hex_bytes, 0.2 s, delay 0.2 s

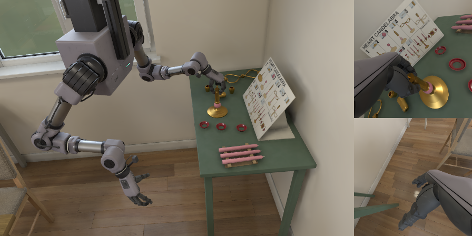R -226 963 737, 50 75 43, 2 49 -87, 96, tips 15 -12 123, 26 105 124, 5 106 125, -16 106 122, -40 102 103. L 143 887 1329, 0 100 2, -98 -1 19, 20, tips 16 -28 124, 22 -64 126, 5 -63 125, -11 -40 60, -27 -38 54. Base. Camera 1033, -6 62 78, 99 10 0

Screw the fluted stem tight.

8008008008008008000008008008008008008008008008008008008008008008007FF8028048007FEC9AF19800800800800800800800800800800800800800800800800800800
